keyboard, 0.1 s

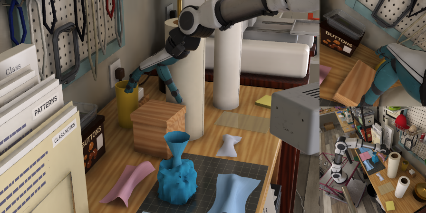R -25 497 1179, 0 100 0, -89 0 46, 96, tips 17 -27 117, 24 124 115, 4 125 121, -15 125 114. Camera 654, -1 41 91, 100 2 0

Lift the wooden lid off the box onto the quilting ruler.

> d1 f7
